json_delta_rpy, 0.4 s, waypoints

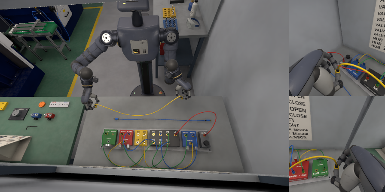R 552 -276 308, 25 32 -91, 87 -49 7, 2, tips 18 34 106, 18 57 108, 7 46 62, -10 43 55, -22 42 51. L 494 286 310, 48 -7 -87, -41 -90 -15, 2, tips 19 -34 107, 21 -57 108, 7 -46 62, -10 -43 55, -22 -42 50. Base. Camera 890 115 1053, -49 -9 -87, -4 100 -8

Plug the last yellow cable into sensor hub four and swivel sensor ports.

{"right": {"position": {"x": -0.3, "y": -1.2, "z": -0.4}, "grip": 0.00, "thumb": {"thumb_x": 0.6, "thumb_y": 9.3, "thumb_z": -5.1}, "index": {"index_x": 2.0, "index_y": -8.8, "index_z": -4.9}, "middle": {"middle_x": 0.0, "middle_y": 0.1, "middle_z": 0.4}, "ring": {"ring_x": -0.2, "ring_y": 0.2, "ring_z": -0.2}, "little": {"little_x": 0.9, "little_y": -0.5, "little_z": -0.3}}, "left": {"position": {"x": 1.3, "y": -1.1, "z": -0.3}, "grip": 0.00, "thumb": {"thumb_x": 1.5, "thumb_y": -9.9, "thumb_z": -5.0}, "index": {"index_x": 0.3, "index_y": 9.7, "index_z": -5.9}, "middle": {"middle_x": 0.0, "middle_y": 0.5, "middle_z": -0.7}, "ring": {"ring_x": -0.4, "ring_y": 0.2, "ring_z": -0.5}, "little": {"little_x": 0.4, "little_y": 0.0, "little_z": 0.0}}, "base": {"forward": 44.8, "left": -2.9, "turn_left": -7.7}}
